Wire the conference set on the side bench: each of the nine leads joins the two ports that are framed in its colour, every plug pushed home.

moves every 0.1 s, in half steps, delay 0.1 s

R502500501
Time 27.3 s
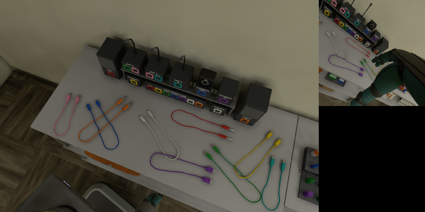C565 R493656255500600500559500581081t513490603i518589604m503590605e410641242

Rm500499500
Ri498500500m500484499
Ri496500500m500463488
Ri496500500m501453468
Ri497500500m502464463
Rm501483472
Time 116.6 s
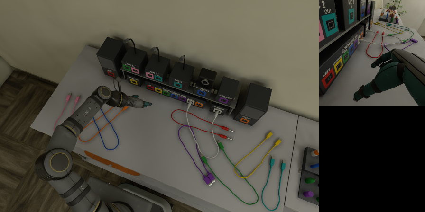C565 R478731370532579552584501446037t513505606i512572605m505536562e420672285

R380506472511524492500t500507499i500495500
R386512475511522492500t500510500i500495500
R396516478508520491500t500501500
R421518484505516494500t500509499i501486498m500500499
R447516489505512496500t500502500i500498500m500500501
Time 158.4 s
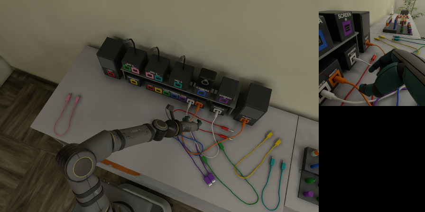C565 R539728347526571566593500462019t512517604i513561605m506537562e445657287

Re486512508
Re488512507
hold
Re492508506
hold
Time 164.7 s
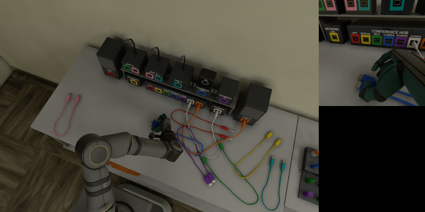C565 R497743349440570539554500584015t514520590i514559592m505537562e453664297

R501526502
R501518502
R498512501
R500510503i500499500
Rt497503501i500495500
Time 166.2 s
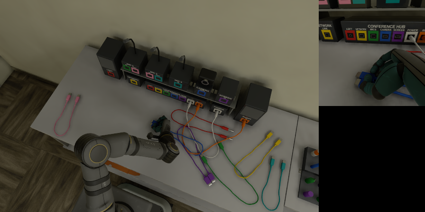C565 R498747350442570541558500582001t519530589i515552591m506537562e453666298

hold
Rt496501502
Rt496501502
hold
Rt496501501
hold
Rt496501501
hold
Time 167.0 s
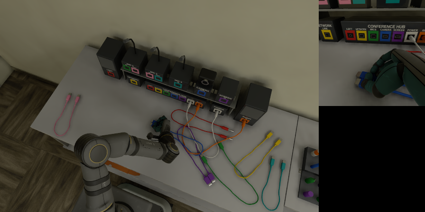C565 R498747350442570541558500581000t519533589i515552591m506537562e453666298

hold
Rt496501501
Rt496501502
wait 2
Rt496496501
Rt496499500i500496499m500500499
Rt497502498i501493497m500500497
Rt497505498i501492496
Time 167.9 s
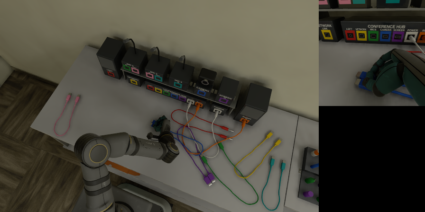C565 R498747350442570541558500581000t519537588i515551591m506537562e453666298

Rm500500497
Rm500500497
Ri502493496
Rt498503499m500500497
hold
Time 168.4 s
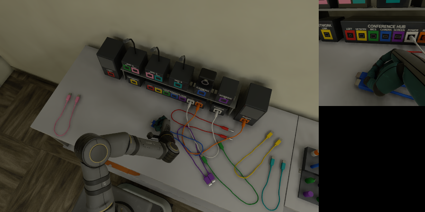C565 R498747350442570541558500581000t518540587i516549590m506537557e453666298

Ri501493497m500500497
R501500502i500493497
Rm500500498
Rt498504499m500501498
Ri501493497
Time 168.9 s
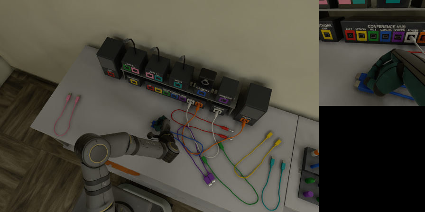C565 R498747350442570541558500582000t518539588i515548590m506538553e453666298

R500500500
hold
Rt498505497
hold
Ri502493496
Rt498504498i501494497m500500501
Rt498496501i500500499m500499504
Rt497485503i499509501m500499507
R502502499t497480503i498512501m499500506
Rt497479503m499500505
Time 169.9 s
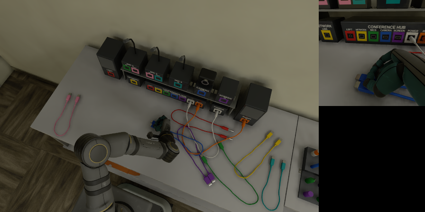C565 R498747350442570541558500582002t517531589i515554591m505537558e453665298

Rt496482503m500500504
Rt496487501i500501500
Rt495491501
Rt495495500
hold
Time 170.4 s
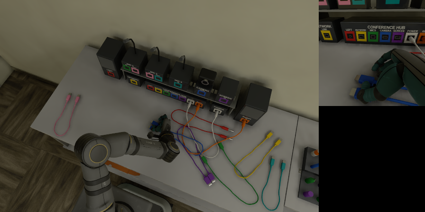C565 R498746350442570541558500581019t516516590i514559591m505537562e453665298

Rt496497500
Rt496498500
R499502498t497496501i500501500
R498496497t497500500i500498498m500500498
R501488492t498499501i500503500m499500500
R507474482t499500500
R516464468t499501500i499503501m500500501
R524462455t500501500
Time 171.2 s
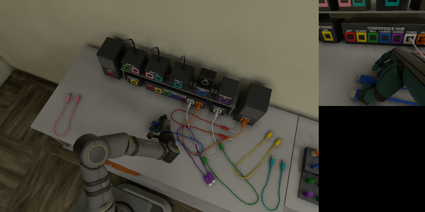C565 R498744348442570541558500582020t514516590i514561591m505537562e453663295

R529466449
R527474455
R519482468
hold
hold
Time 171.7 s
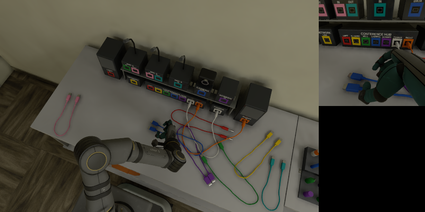C565 R503737339442570541558500582019t514517590i514561591m505537562e455659292

hold
R494508515500498500500t500502500i500498500
R484516529500494500500t500501500i500499500
R473528547500490500500t500504499i500496499m500500499
R469536555500488500500t501504500i501496500m500499500
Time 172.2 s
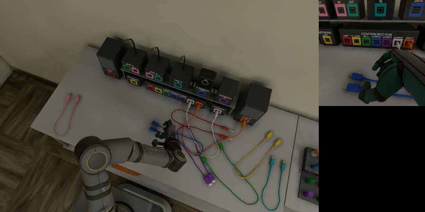C565 R502739342441570540556500583018t514518590i514560591m505537562e455661294

R475540546500490500500t500502499i500497499
R486540528t500500501i500499501m500500501
R494530512t500499500i500499500
R498520504t501503499i501495499m500500498
Rt499500500i500499500m500501500
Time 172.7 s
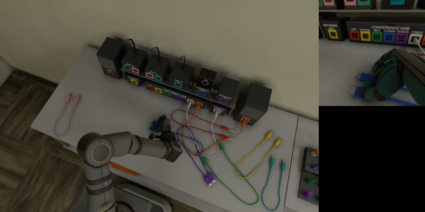C565 R497746349439570537551500586013t516521590i514557591m505536563e455666299

Rt498503500i500496499m500500499
R500508500t497500502i500502501m500500501
Rt496499502i500502501
Rt495499502
hold
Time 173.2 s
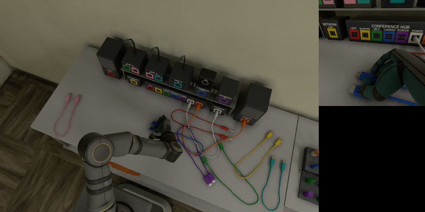C565 R497747349439570537551500586011t518523589i515556592m505536562e455666299

Rt493499502
R501500502500500500500t493498502
Rt492498502
Rt492498502
Rt493499501
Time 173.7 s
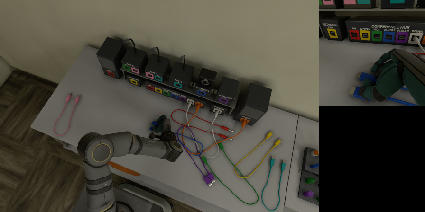C565 R497746350439570536551501586012t515522591i515556592m505536562e455666299

hold
Rt493499500
Rt493497500i500502500
hold
Rt493497500
hold
Rt493497500
hold
Ri499500500
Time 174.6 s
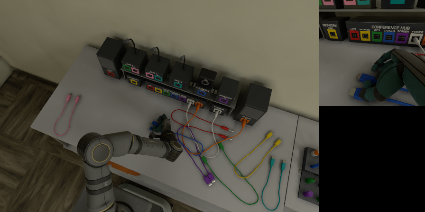C565 R498746350439570536552501586015t514520590i514558592m505536562e455666299

Rt493496501i499501500
R500504497t493494501i499503500
R499498498t493494501
R501488492t494494501
R508476481
R521466464
R529462451t503501500
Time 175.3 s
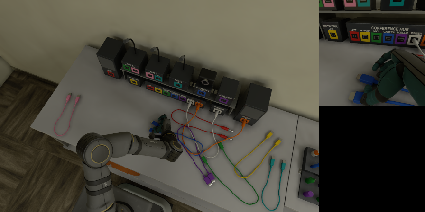C565 R498743348439571536552500586022t508514591i514561592m505536562e455663296

R530468450t505503500
R526476458t505503499
R520484473t503502499
R509492486
hold
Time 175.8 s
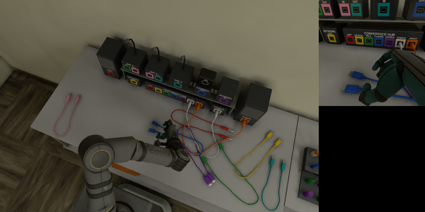C565 R504737339439570537552500586020t513517590i514561592m505536562e458661294

Rt501500500
hold
Ri500499499
R496504508
R487512522t500503500i501496499m500500499
R475522541500498500500i500498500m500500501
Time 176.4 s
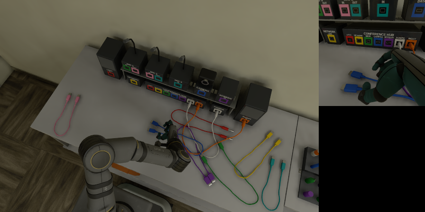C565 R503738340439570536551500586018t514517590i514560591m505536562e457661294

R466532555i500498500m500500499
R468538551t500506499i500495499m500500498
R478540534t500499500i500499500m500501500
R489534516t500500501i500501500m500500501
R496524505t500498501
